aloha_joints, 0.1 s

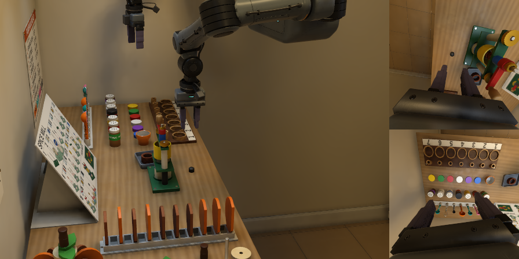R joints -13 120 -13 111 -55 19 117, 361 -534 345, 0 0 -100, 0 100 0, 94. L joints 88 3 -116 102 -65 -7 85, 349 -19 183, 0 0 -100, 97 -23 0, 35. Torso joints 676. Base. Camera 1014 1463 868, -38 -83 -40, -91 41 1
[1.538, 0.049, -2.030, 1.783, -1.127, -0.128, 1.477, 0.37, -0.226, 2.099, -0.218, 1.929, -0.955, 0.325, 2.035, 1.00, 0.676, 0.000, 0.000, 0.000]

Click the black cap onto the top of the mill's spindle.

[1.452, 0.019, -2.095, 1.706, -1.062, -0.188, 1.435, 0.37, -0.221, 2.101, -0.220, 1.929, -0.957, 0.329, 2.035, 1.00, 0.674, 0.000, 0.000, 0.000]
